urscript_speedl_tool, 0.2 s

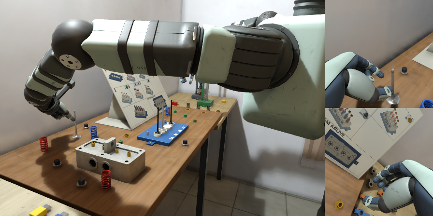R 131 195 1201, -1 100 0, -78 0 62, 30, tips 13 18 105, 18 61 105, 3 61 105, -10 61 102. L -324 269 791, 46 74 49, 73 0 -68, 12, tips 13 -22 104, 12 -57 106, 6 -36 62, -8 -34 55. Base. Camera 350, 1 27 96, 100 -3 0

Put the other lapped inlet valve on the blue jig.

speedl(in_tool([0.000, 0.000, 0.000, 0.00, 0.00, 0.00]), a=5) # right
rq_move(161) # right
set_thumb([0.000, 0.000, 0.000]) # right
set_index([0.000, 0.000, 0.000]) # right
set_middle([0.000, 0.000, 0.000]) # right
set_ring([0.000, 0.000, 0.000]) # right
speedl(in_tool([-0.002, 0.000, 0.085, 0.00, 0.00, 0.00]), a=5) # left
rq_move(218) # left
set_thumb([0.000, 0.000, 0.000]) # left
set_index([0.000, 0.000, 0.000]) # left
set_middle([0.000, 0.000, 0.000]) # left
set_ring([0.000, 0.000, 0.000]) # left
set_base([0.000, 0.000, 0.00])
